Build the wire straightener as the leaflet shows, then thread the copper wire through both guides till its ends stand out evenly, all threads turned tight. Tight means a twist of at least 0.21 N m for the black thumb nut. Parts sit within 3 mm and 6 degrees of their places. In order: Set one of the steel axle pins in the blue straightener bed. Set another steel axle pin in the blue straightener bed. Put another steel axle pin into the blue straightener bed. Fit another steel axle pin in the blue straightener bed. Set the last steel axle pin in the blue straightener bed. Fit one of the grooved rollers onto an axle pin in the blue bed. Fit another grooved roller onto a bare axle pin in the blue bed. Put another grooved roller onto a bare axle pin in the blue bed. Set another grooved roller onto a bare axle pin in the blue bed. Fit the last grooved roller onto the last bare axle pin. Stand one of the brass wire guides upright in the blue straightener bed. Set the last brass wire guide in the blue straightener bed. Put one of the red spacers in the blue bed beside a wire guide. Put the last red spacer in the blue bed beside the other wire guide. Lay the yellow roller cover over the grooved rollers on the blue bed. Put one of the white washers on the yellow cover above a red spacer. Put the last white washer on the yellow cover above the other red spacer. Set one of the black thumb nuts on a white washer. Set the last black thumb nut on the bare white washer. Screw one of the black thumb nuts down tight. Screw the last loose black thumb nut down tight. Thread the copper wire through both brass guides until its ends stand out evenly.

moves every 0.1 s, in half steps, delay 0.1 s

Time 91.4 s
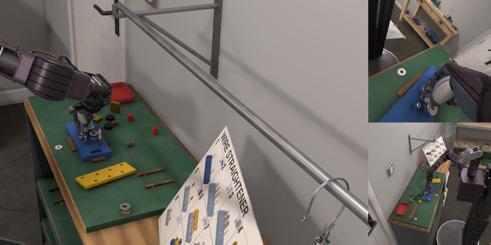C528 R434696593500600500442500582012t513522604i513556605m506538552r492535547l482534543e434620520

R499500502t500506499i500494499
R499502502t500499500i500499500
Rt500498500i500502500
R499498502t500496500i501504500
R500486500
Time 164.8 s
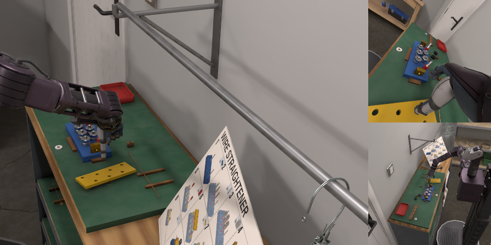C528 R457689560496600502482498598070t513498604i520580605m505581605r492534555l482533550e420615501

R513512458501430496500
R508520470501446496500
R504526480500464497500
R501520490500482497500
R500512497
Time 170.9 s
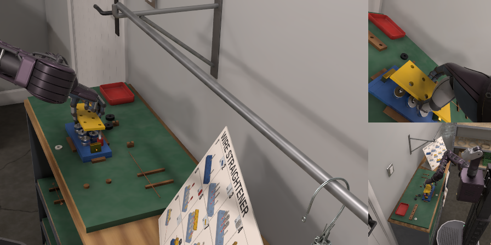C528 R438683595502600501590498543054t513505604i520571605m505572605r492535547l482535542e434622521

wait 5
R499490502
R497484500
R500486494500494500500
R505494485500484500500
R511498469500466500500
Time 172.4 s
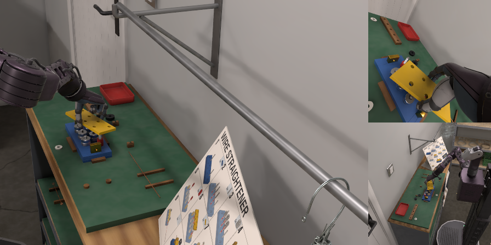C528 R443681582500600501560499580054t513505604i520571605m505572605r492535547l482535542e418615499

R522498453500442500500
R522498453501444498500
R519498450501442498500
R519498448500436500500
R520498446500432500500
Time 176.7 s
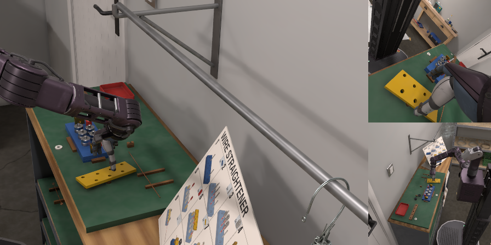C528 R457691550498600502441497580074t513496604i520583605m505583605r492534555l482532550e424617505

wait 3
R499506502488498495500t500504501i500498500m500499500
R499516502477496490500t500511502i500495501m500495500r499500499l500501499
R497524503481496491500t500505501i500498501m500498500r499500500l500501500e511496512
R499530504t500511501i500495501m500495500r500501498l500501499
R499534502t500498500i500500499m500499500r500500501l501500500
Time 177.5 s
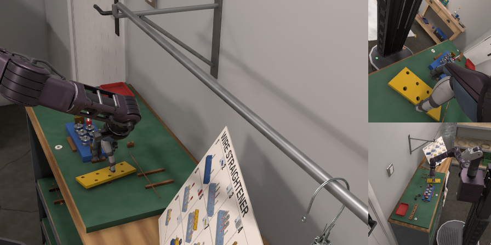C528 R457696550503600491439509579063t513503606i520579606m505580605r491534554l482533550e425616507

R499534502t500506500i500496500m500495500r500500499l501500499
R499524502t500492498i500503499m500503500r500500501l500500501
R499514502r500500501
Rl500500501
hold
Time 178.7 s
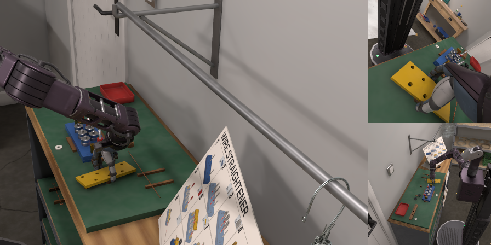C528 R457702550503600492439509579059t513504604i520576605m505576605r492534555l482533550e427619509

Rt500505500i500495500m500495500
Rt500505500i500501500m500495500
Ri500499500m500499500
Rt500513500i500494500m500495499r500500498l500500498
Rt501521498i499489500m500491499
Rt501522498i499489500m500489499r500500497l501500498
Rt501522497i499488500m500488498l501500498
R499498502r500500498
R499494502r500500498l500500498
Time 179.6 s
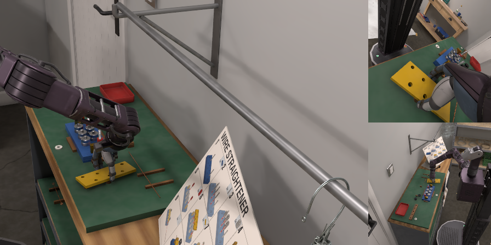C528 R457702550503600491439509579054t513507605i520574605m505574605r492534552l483533547e427619509

R499488502r500500498l500500498
R499476502
R497462503500502500500t501522497r500500498l500500498
R494436513500512500500
R489420525500526500500
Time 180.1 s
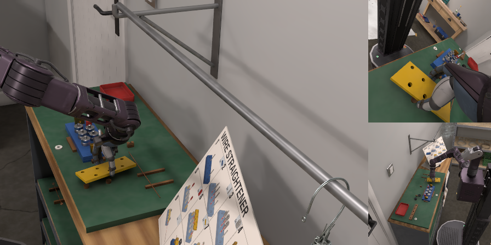C528 R457692552503600491443509582054t513507605i520574605m505574605r492534549l482533544e425616506

R482418542503546500500r500501498l500501499
R476434556504562501500
R472460566504574501500
R471482567504578501500
R471496567506576500500
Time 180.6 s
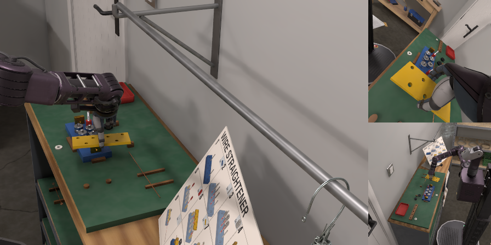C528 R451681566498600494496506600054t513507605i520574605m505574605r492534548l482534544e417613498

R472500563506572500500
R472500560506568500500r500501499l500501499
R473498559504566498500
R473498559505566497500
R474498560504566495500
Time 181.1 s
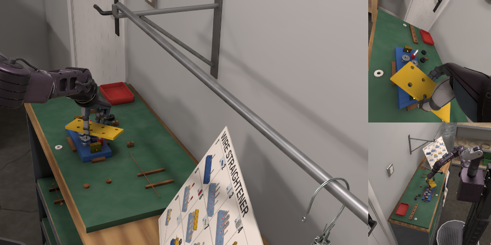C528 R445681579498600498546503589054t513507605i520574605m505574605r492535547l482535543e418614499

R475500563504570495500e555510556
R477498563504570495500e565514572
R479496561504568495500
R481502550504554495500
R487510534501538496500
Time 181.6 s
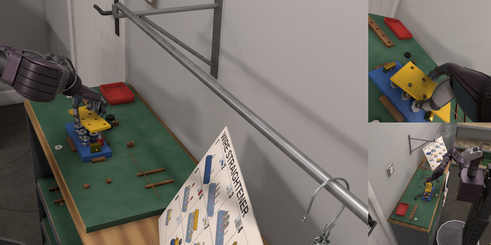C528 R439681594501600501586498551054t513507605i520574605m505574605r492535547l482535543e432619517

R493512515500520497500
R496508505
R497504500
hold
R499500502
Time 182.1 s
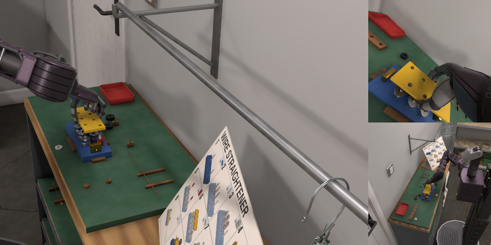C528 R438684595502600501590497543054t513507605i520574605m505574605r492535547l482535543e435622522

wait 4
R496498502502500501500
hold
R496500502500500503500
R496502502
R497506503502500501500
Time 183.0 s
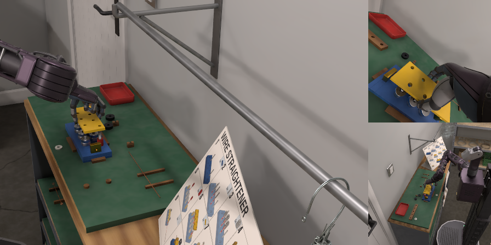C528 R438684596501600502590499543054t513507605i520574605m505574605r492535547l482535543e435622522

R497508503
R499508502
R497506500
R497506500
R497506500
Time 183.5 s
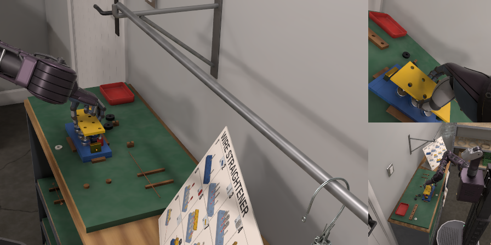C528 R438687596500600503590499543054t513507605i520574605m505574605r492535547l482535543e434623522

hold
R499500502
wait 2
R499502502t502522497r499501500
R499508502
R499518502
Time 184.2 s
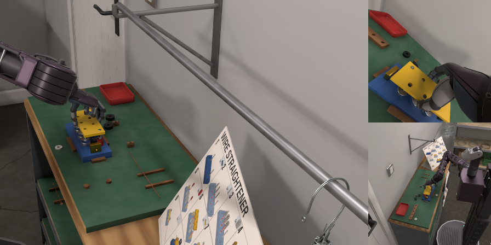C528 R438688596500600503590498543054t513507605i520574605m505574605r492536547l482535543e434624522

R497524500
R497522500
R497516500
hold
hold
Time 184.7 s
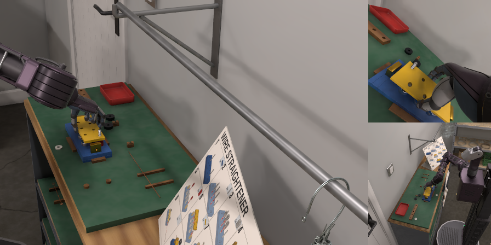C528 R438693596500600503590498543054t513507605i520574605m505574605r491536547l482535543e434627522

hold
R499500502t500511500i500494500m500494500
R499502502t499500500i500499500m500499500
Rt500498500i500502500m500502500
R499500502t500497500i500505500m500504500
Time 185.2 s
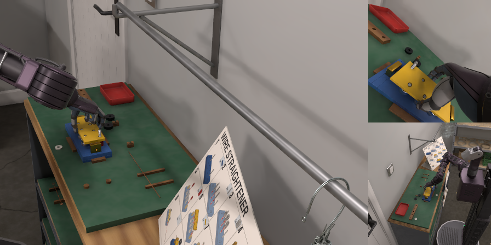C528 R438693596501600503590498543058t513504605i520575605m505575605r491536547l482535543e434627523

R499490502t500493500i500507500m500507500r500500501l500500501
R499478502i500505500r501497503l501497503
R497472500t500496500i500501500m500502500r500498505l500499503
R499476502t500500499r500499503l501498505e503482497
R499484502t500501500r500500502
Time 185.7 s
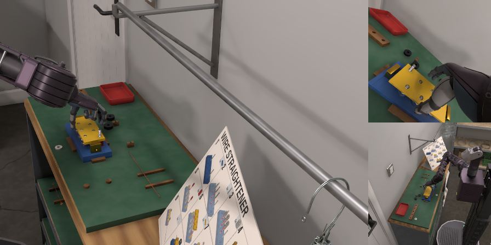C528 R438688596501600503590498543069t513499604i520580605m505580605r491534551l482533547e434624522

Rr500500502l501499503
hold
Rr500500502l500500501
Rr500500502l500500501
Rm500499500
Rt500498500i498503500m499488498
Rt500495500i496506500m499467485
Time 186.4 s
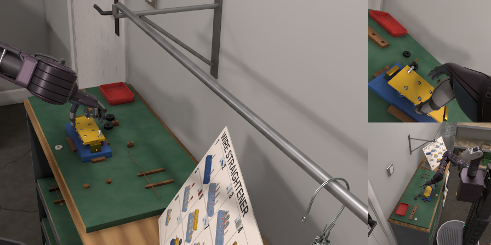C528 R438688596500600503590498543068t513498605i520580606m505577605r492534554l482533550e435623522

Rt500492499i494508499m500462469r500500501
Rt500493498i495506498m501470464
Rm501487474
Rt500498499i498502499
Rm500498494
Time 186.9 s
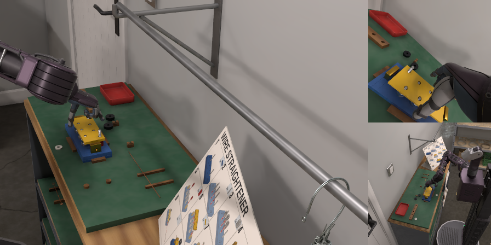C528 R438688596500600503590498543059t513490603i513586605m505537566r492534555l482533550e435623522

Rm500500496
Rt500503501i500497501m500500497
R496494499498496499500t500509499i500490496
R493486499498490499500t500515494i500488493
R488486495500478500500t500516488i500489488
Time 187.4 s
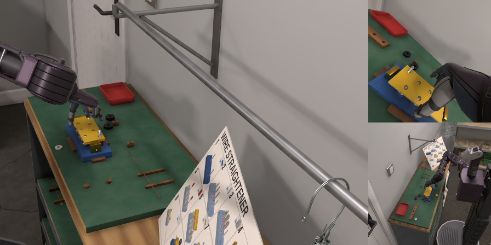C528 R437687595501600502589498546045t513499603i513577603m505537563r492534555l482533550e434623521

R482492493500468500500t500512488i500490489
R478498489500460500500t501511492i501490493
R475500489500454500500t501510497i501490497
R474500488499452502500t500502500i501497499
R474498488497452500500t500501500i500498500
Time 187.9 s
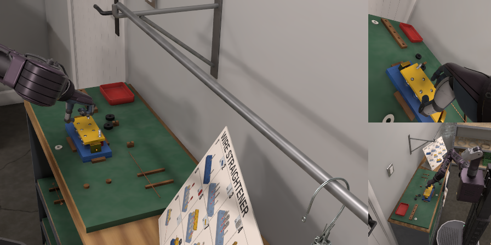C528 R432686593500600502568499573021t514516591i514563592m505537563r492534555l482533550e429620512

R475498489498452499500t500502500i500498500
R475500489500452500500t500503499i500497500
R475500489500452500500t500503499e483478474
R475500489500452500500t500503499i501495499m500500499e486480483
R475504489498452499500t500501500i500499500m501500500e486490483
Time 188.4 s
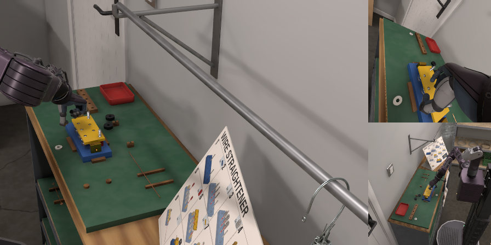C528 R426686589500600501533499595017t513518590i514560591m505537562r492534555l482533550e424615505

R475510489498452499500t500502499i500497499m500500499e488500487
R476530487498454499500t500499500i499502500m500500501e495506496
R478552489500458500500i500502500e505514507
R482556493499466502500
R488542495498478499500
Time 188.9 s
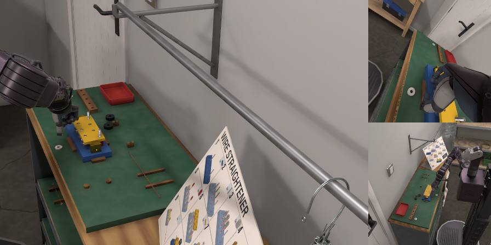C528 R421694586500600501496499600017t513518590i514560591m505537563r492534555l482533550e424617505

R493526499498488499500e505512507
R496514499e497514500
R497506500
R499502502
hold
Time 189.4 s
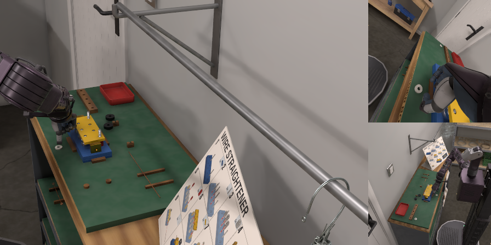C528 R420698586500600500491500600017t513518590i514560591m505537563r492534555l482533550e425620506

hold
hold
R493508502
R489516504
R487520502
R487520502
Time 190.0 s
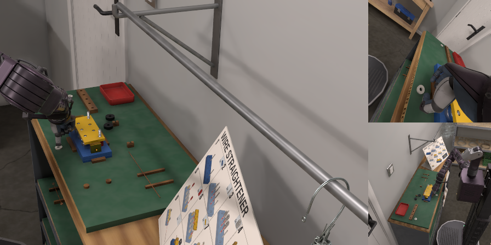C528 R419700586500600500491500600017t513518590i514560591m505537563r492534555l482533550e425621507

R492524501
R496528502
R499524502
R499516502
hold
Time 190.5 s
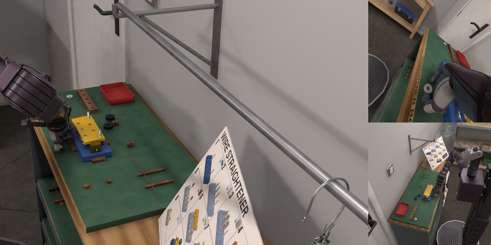C528 R418706586500600500491500600017t513518590i514560591m505537563r492534555l482533550e426625509

hold
R499500502i500500501
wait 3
R499502502t501505500i500495500
hold
hold
Ri500496500
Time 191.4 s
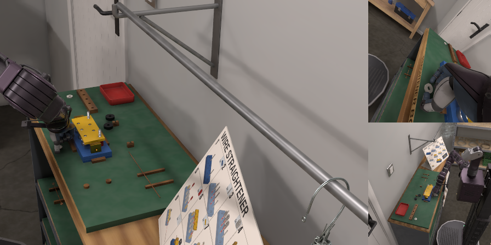C528 R418706586500600500491500600012t514522590i514556591m505537563r492534555l482533550e426625509

Rt500502500i500496500
Ri500496500
R499502502t500503500i500496501
Rt500500499i500499500m500500499
Rt500502499i500498499m500500498r500500498l500501499
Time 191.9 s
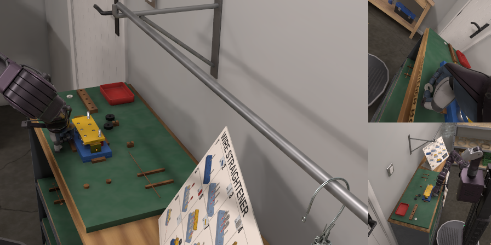C528 R418706586500600500491500600008t514524590i515552591m505537563r492534555l482533550e426625509

Rt500503499i500498499m500500497l501500498
Rt501504499i501496499m500500497r500500497
Rm500500497l501500498
R499496502m500500497r500500498l500500498
R499490502r500500498l500500498
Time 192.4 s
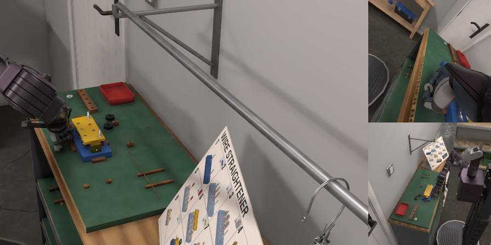C528 R418706586500600500491500600007t515524590i515552591m505537559r492534552l483533547e426625509

R500482503m500500497r500500498l500500498
R503470505500502500500
R514448520500508500500m500500498r500501498l500501499
R528428541500514500500
R546420566500524500500
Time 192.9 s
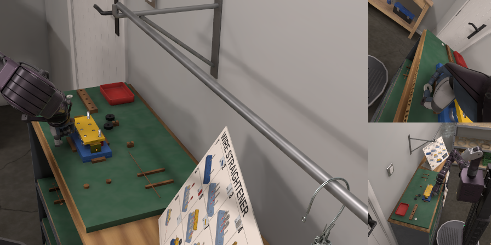C528 R420698588500600500495500600007t515524590i515552592m505537555r492534550l482533545e426621508

R560424584500532500500
R566444589500536500500m500501499r500501499l500501499e544492565
R560468581500532500500e540498567
R544492559501524498500e528506553
R525508538501516498500
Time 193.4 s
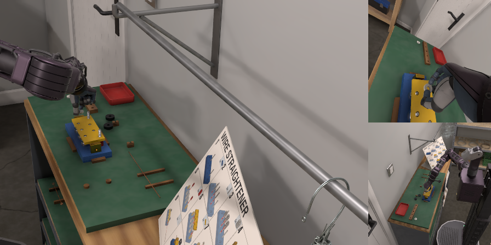C528 R434684608500600500521500598008t515524590i515552592m505538554r492535548l482535544e436620523

R510512516
R503508505
R500504500
R497502500
hold
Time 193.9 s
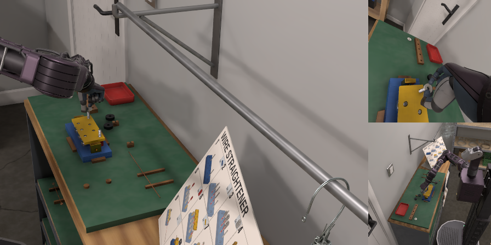C528 R436687611500600500525499597008t515524590i515552592m505538554r492535548l482535544e436621525

hold
hold
R496502502498502506500
R496504502496502510500
R496506502
R497508503
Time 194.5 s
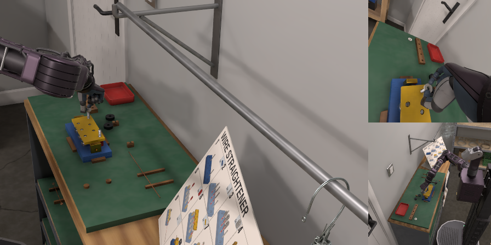C528 R436687611496600499526502596008t515524590i515552592m505538554r492535548l482535544e437621526

R496510502
R499510502
R499510502
R497508500
R497504500
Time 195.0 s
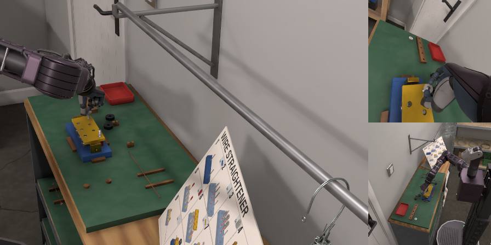C528 R436690611496600499526502597008t515525590i515552592m505538554r492535548l482535544e437622526

hold
hold
R497506500
R497514500
R497518500
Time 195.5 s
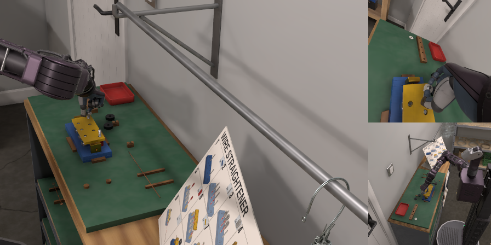C528 R436691611496600499526502597007t515525590i515552592m505538554r492535548l482535544e437623526

R497516500
R497510500
hold
hold
hold
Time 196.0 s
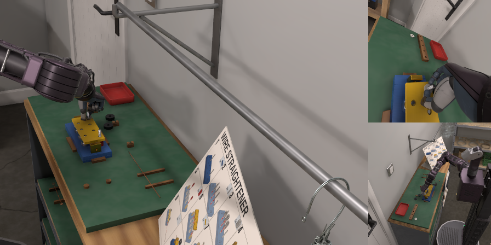C528 R436693611496600499526502597008t515525590i515552592m505538554r492535548l482535544e437625527

R499502502t500501500i500498499
Rt500500499i500499500
Rt500498500i500502500
R499500502t500496500i500505500
R497486503t500495500i500505500
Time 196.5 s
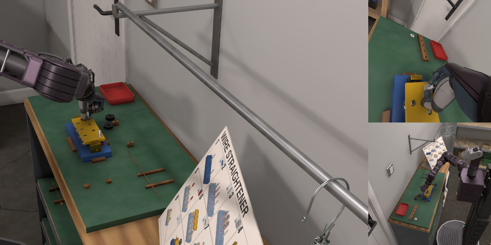C528 R436694611496600499526502596010t515523590i515554591m505538554r492535548l482535544e437625527

R495468509500496500500t499497500i499505500m500500502r500500501l500500501
R487450531500488500500t499498500i499504500m500499504
R477446557501478498500t499499500m500500505r500497503l501498503
R462460592501464498500m500500505r500499505e532470589
R453480615500454497500m500500504l500499502e533478621
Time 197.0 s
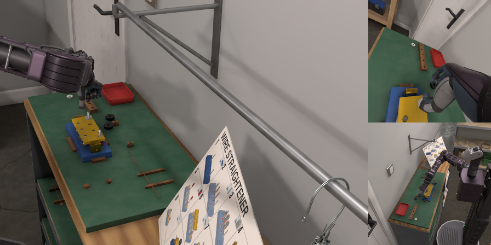C528 R432684621496600499512501599017t514519590i514560591m505537559r492533551l482533546e441619536

R445494630500448497500l500500501
R443502633503446497500m500499502r500500502l500500501
R444510634503444497500l500499502
R444524631503446497500m500500501
R446546626503450497500
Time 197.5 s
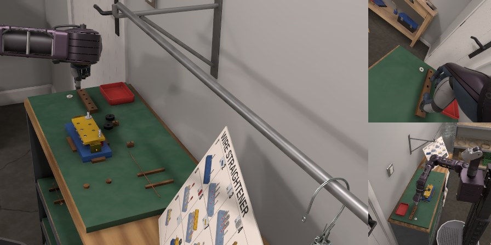C528 R418685654499600498466501594017t514519590i514560591m505536562r492534555l482532549e442620573

R453564612504456498500l500500501
R463560582504466498500
R475544553503478500500
R490524523501490498500
R496512507
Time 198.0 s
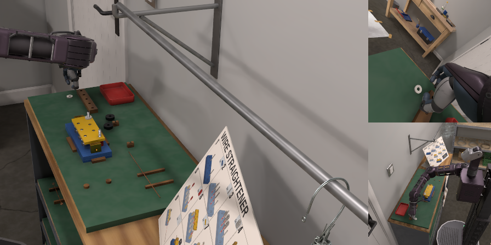C528 R410697673500600500443500582017t514519590i514560591m505537563r492534555l482532550e431633593

hold
R498502499
R498502499
hold
hold
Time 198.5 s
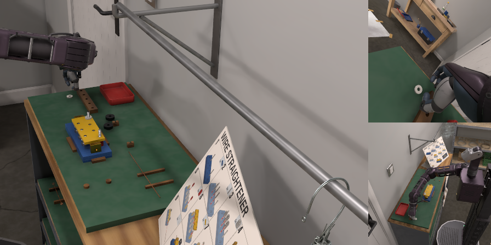C528 R410698673500600500443500582017t514519590i514560591m505537563r492534555l482532550e431634593

hold
R494506498
R490514494
R488520492e498506499
R490520494500498500500e497506500
R493524496e494512500
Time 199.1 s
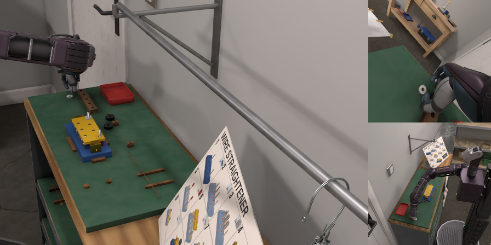C528 R409701672500600500442500582017t514519590i514560591m505537563r492534555l482532550e431635592

R494528498e492518503
R497524500
R497516500
hold
hold
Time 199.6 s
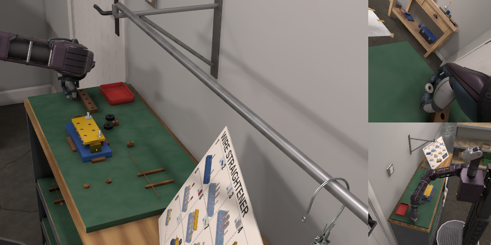C528 R408706672500600500442500582017t514519590i514560591m505537563r492534555l482532550e429638593

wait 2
Rt501505500i500496501
R499502502
Ri500496500
Ri500495500
Rt500501500
Rt500501500i501496500
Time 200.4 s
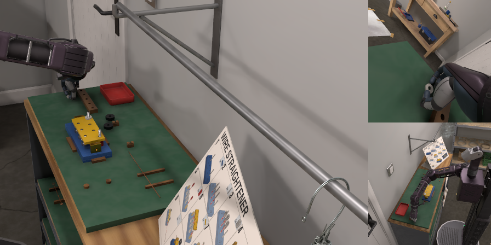C528 R408706672500600500442500581009t515524590i515555591m505537563r492534555l482532550e429638593

R498502499t500502500i501496501
Rt500500499i500499500
Rt500503499i500497499m500500497r500500498l501501499
Rl501500498
Rt500504499i500496499r500500497
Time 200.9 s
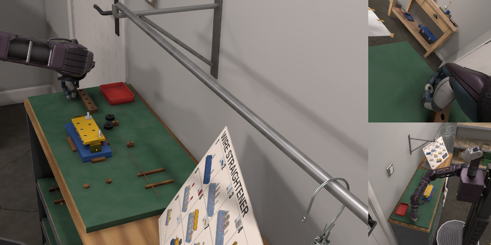C528 R408706672500600500442500581008t515524590i515552591m505537560r492534554l482533549e429638593

Rm500500497l500500498
R500498500r500500498l500500498
R500490500m500500497r500500498
R500478497500502500500m500500497r500500498l500500498
R502462491500504500500t501505498r500500498l500501498
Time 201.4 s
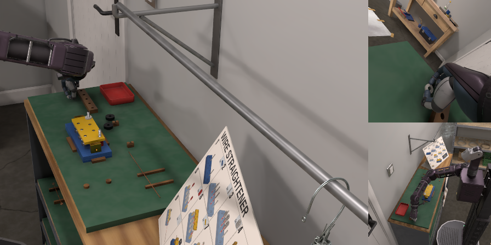C528 R408705671500600500442500582007t514524590i515552591m505537557r492534551l482533546e430637592

R512438468500512500500
R524418442500520500500
R540414408500530500500i501495498m500501499r499501499l500501499e557414401
R552424386500538500500e549420376
R556450371499544502500e534444360
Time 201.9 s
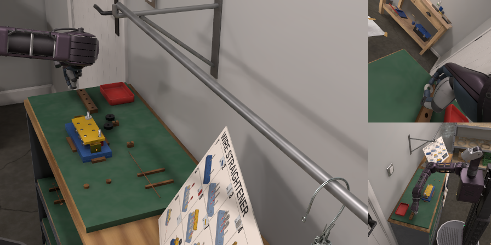C528 R417687655501600500460500592008t515525590i515552592m505538555r492534549l482534544e442620573

R556476369499544502500e517474353
R557494367499546502500r500501499e501488352
R558500370500546500500
R556500371500544500500
R556500371497544500500
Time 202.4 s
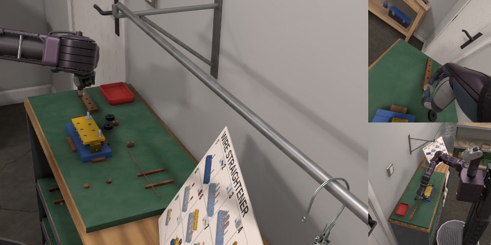C528 R430684625500600501494499600008t515525590i515552592m505538554r491535548l482534544e441617536

R558500370497544500500
R558500373498544499500
R554500380498542499500
R548502393497538500500
R536508420499528502500
